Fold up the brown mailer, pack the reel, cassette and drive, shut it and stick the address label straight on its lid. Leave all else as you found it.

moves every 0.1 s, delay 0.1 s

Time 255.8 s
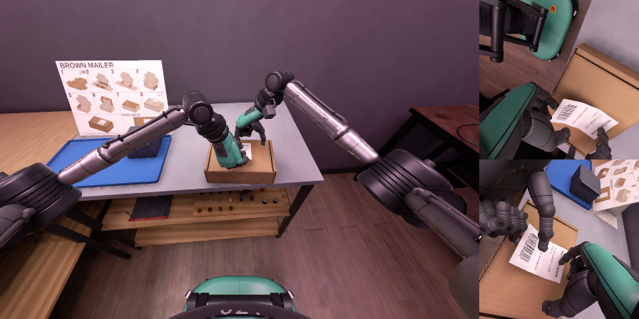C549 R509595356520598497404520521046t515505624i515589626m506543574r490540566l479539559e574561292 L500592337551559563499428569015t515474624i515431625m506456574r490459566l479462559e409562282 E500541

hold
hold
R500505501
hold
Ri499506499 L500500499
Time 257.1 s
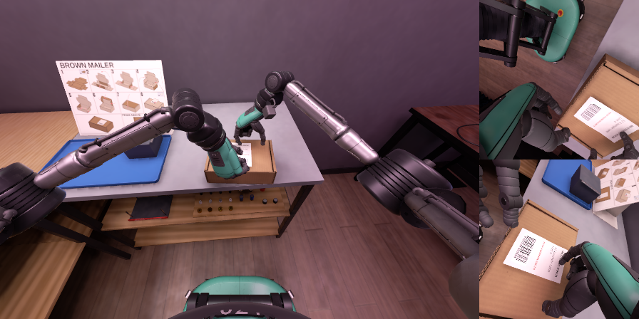C549 R509595356520598497404520521046t515505624i515589625m506543574r490540566l479539559e573561292 L499584324551559563499427569014t515474624i515432625m506456574r490460566l479461559e405559280 E500541

Ri498507500
hold
hold
hold
L500501502
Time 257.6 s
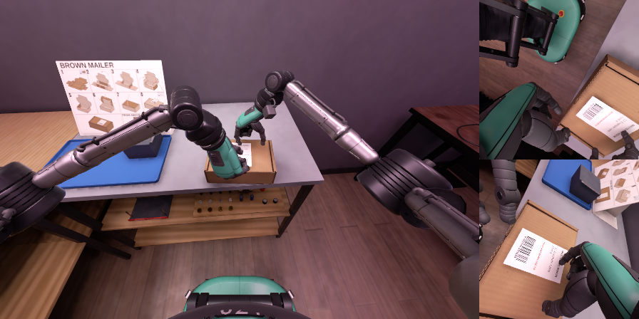C549 R509595356520598497404520521047t515505624i515589626m506543574r490540566l479539559e573561292 L499584323551559563499428569014t515474624i515432625m506456574r490460566l479461559e405559280 E500541

Ri499506499 L500501503
hold
hold
Ri500504499
hold
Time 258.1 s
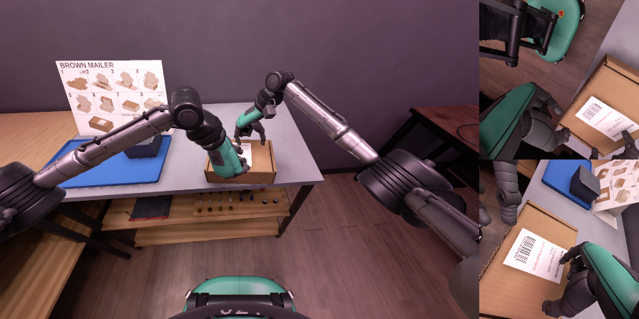C549 R509595356520598497404520521047t515505624i514591626m506543574r490540566l479539559e573561292 L499584324551559563499428569014t515474624i515432625m506456574r490460566l479461559e405559280 E500541

R501501500 L490496499
R501494499499500499500i500503500 L471489497
R500494496 L456484496
R498501490500499499500i500497500 L450482494
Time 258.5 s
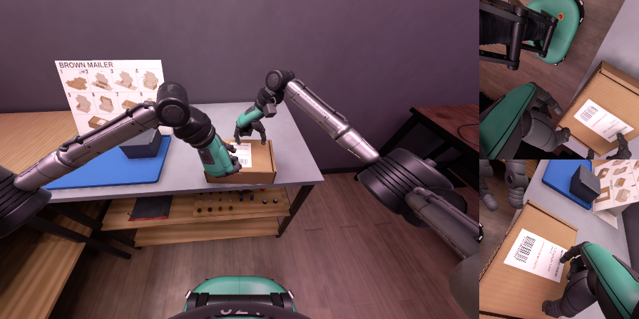C549 R509594356520598496404521521049t515505624i514594625m506543574r490540566l479539559e573561292 L492581322551559563499428569014t515474624i515432625m506456574r490460566l479461559e401558277 E500541

R499508489i501496500 L451481494
R500507493i501496500 L452481494
R501501497 L463486496
R501493495i501498501 L481493498
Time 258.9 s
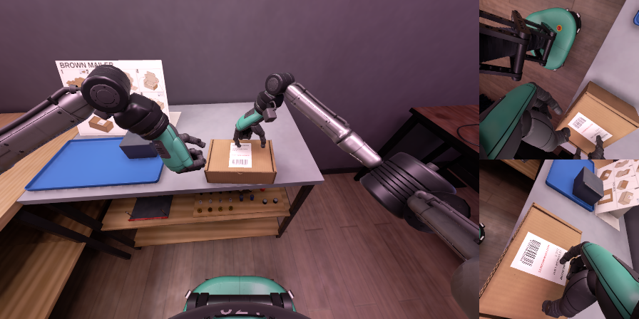C549 R509595353521598497404521520047t515505624i515591625m506543574r490540566l479539559e575562291 L471573320551559563499428569014t515474624i515432625m506456574r490460566l479461559e385550262 E500541

R501493491i501498501
R501500488i500499500
R501508489
R500508494 L500500500
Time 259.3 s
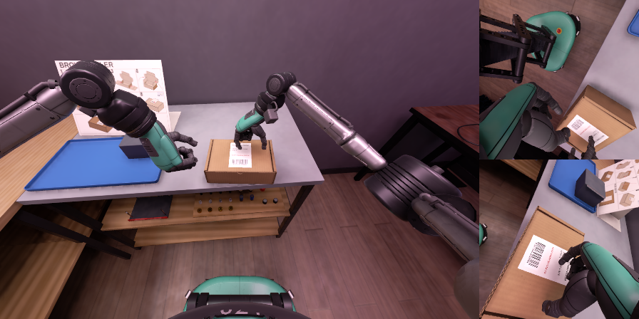C549 R509595349521598496404521520046t515505624i516589625m506543574r490540566l479539559e577563290 L470573320551559562499428569014t515474624i515432625m506456574r490460566l479461559e384549261 E500541

R499500497
R500492495i500501500
R500492492
R500500489
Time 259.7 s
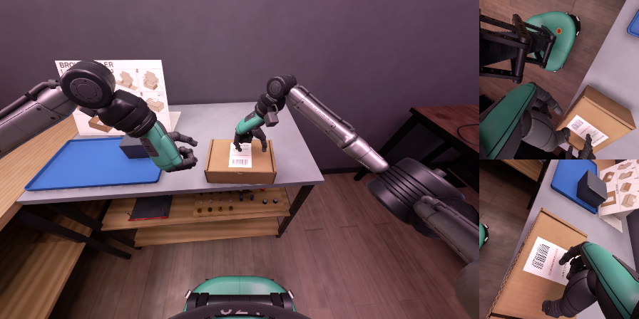C549 R510594347521598497404521520046t515505624i515589625m506543574r490540566l479539559e579564289 L470573320551559562499428569014t515474624i515432625m506456574r490460566l479461559e384549261 E500541

R500508489
R500508494
R500500496
R500491495
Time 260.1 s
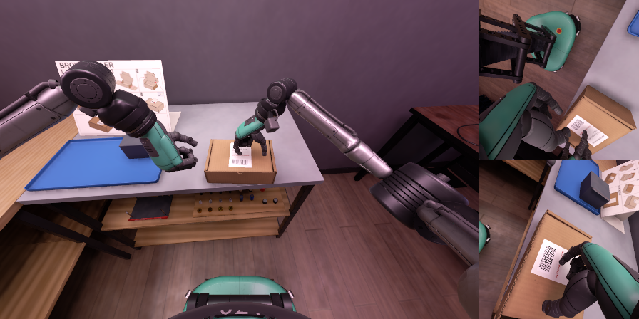C549 R509595344521598497404521520046t515505624i515589625m506543574r490540566l479539559e580566287 L470573320551559563499428569014t515474624i515432625m506456574r490460566l479461559e384549261 E500541

R500491491
R500500488
R500509489
R500508494
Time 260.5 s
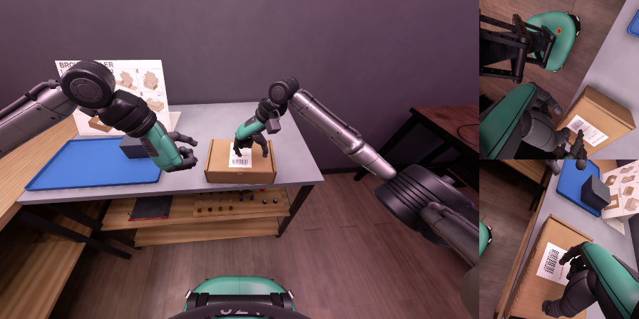C549 R509594340521598497404521520046t515505624i515589625m506543574r490540566l479539559e582566286 L470573320551559563499428569014t515474624i515432625m506456574r490460566l479461559e384549261 E500541

R500500496
R500490495
R500491491
R500500488
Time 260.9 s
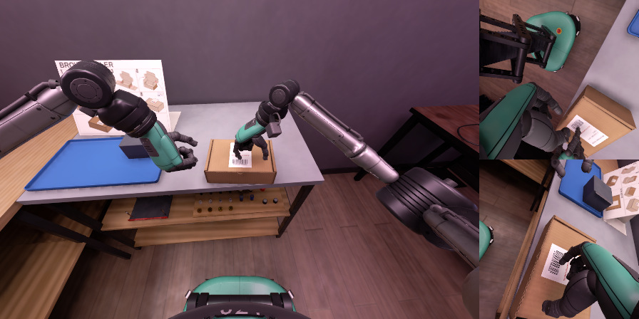C549 R509593337521598496404521520046t515505624i515589625m506543574r490540566l479539559e583567285 L470573320551559562499428569014t515474624i515432625m506456574r490460566l479461559e384549261 E500541

R500509488
R500508494
R500493499
R501471501
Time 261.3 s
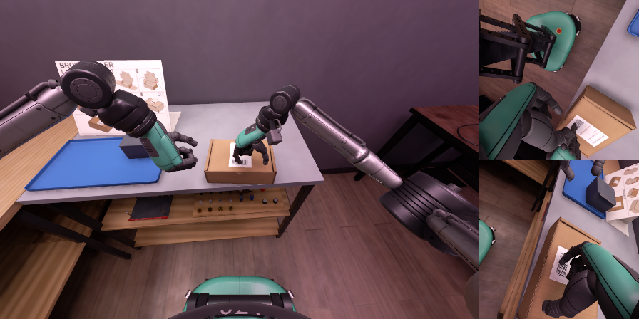C549 R510596334521598496404521520046t515505624i515589625m506543574r490540566l479539559e585568284 L470573320551559563499428569014t515474624i515432625m506456574r490460566l479461559e384549261 E500541

R508457502
R521458504
R534467506
R543476508
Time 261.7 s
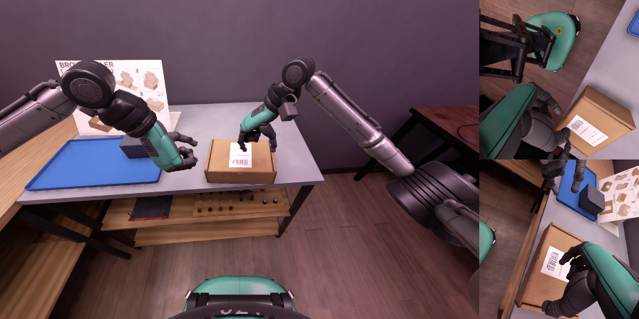C549 R515580335521598497404521520046t515505624i515589625m506543574r490540566l479539559e586563286 L470573320551559563499428569014t515474624i515432625m506456574r490460566l479461559e384549261 E500541

R547483508
R549488509e525489489
R549492508e524489487
R549495509
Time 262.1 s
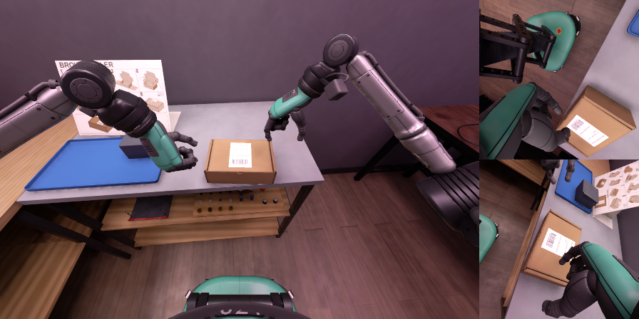C549 R534573339521598497404521520046t515505624i515589625m506543574r490540566l479539559e595558283 L470573320551559562499428569014t515474624i515432625m506456574r490460566l479461559e384549261 E500541

R539497506
R521500503
hold
hold
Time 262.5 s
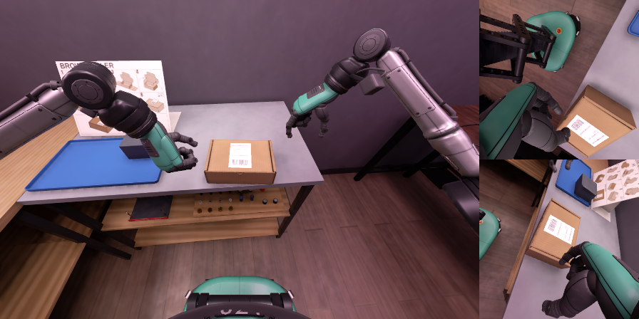C549 R547573341520598496404521520046t515505624i515589625m506543574r490540566l479539559e602556279 L470573320551559563499428569014t515474624i515432625m506456574r490460566l479461559e384549261 E500541

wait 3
L500499499
hold
hold
L500500499
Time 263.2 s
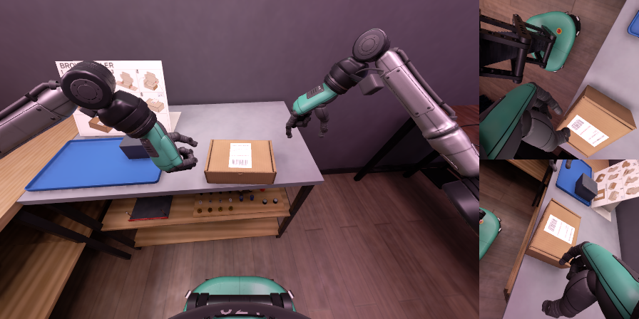C549 R547573341521598496404521520046t515505624i515589625m506543574r490540566l479539559e602556279 L470573320551559563499428569014t515474624i515432625m506456574r490460566l479461559e384549261 E500541

hold
hold
hold
hold
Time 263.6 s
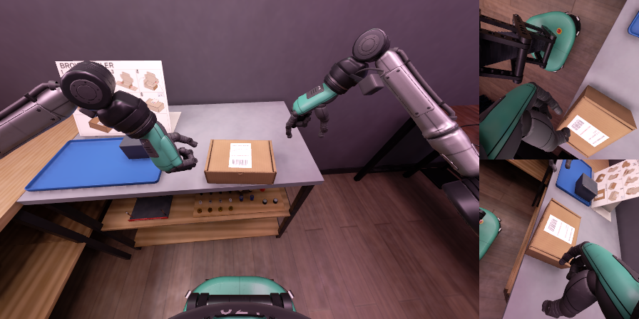C549 R547573341521598496404521520046t515505624i515589625m506543574r490540566l479539559e602556279 L470573319551559563499428569014t515474624i515432625m506456574r490460566l479461559e384549261 E500541

hold
hold
hold
hold
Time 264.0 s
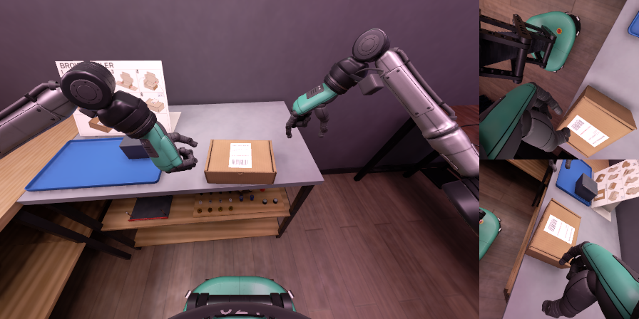C549 R547573341521598496404521520046t515505624i515589625m506543574r490540566l479539559e602556279 L470573319551559563499428569014t515474624i515432625m506456574r490460566l479461559e384549261 E500541

done
